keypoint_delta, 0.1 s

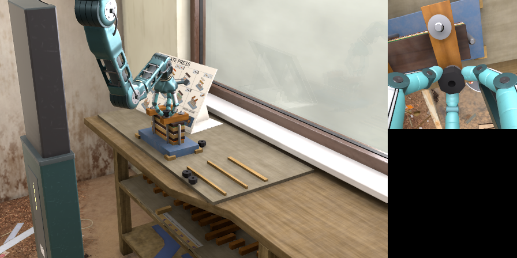R -117 730 2031, 1 100 1, -19 1 -98, 29, tips 0 -23 153, 20 11 152, -19 11 152. Base. Camera 926, 0 37 93, 100 0 0

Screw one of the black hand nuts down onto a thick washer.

R502499502497501485499500511t500499500i501500500m499500500 B500500500
